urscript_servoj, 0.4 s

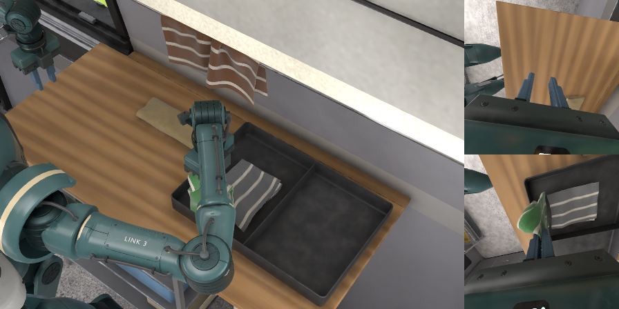R joints 92 75 -81 116 95 -100 -47, 383 -340 176, 0 0 -100, 100 -1 0, 4. L joints 114 51 -110 120 102 -82 -30, 388 198 159, 1 0 -100, 100 -9 1, 30. Torso joints 380. Base. Camera -254 -878 1290, 50 38 -78, 60 -80 0
servoj([1.6083, 1.3053, -1.4152, 2.0298, 1.6634, -1.7378, -0.8243]) # right
rq_move(247) # right
servoj([1.9953, 0.8978, -1.9266, 2.0940, 1.7807, -1.4234, -0.5245]) # left
rq_move(185) # left
set_torso([0.380])
set_base([0.000, 0.000, 0.0000])

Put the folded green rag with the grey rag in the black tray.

servoj([1.5949, 1.3039, -1.4210, 2.0266, 1.6521, -1.7238, -0.8282]) # right
rq_move(255) # right
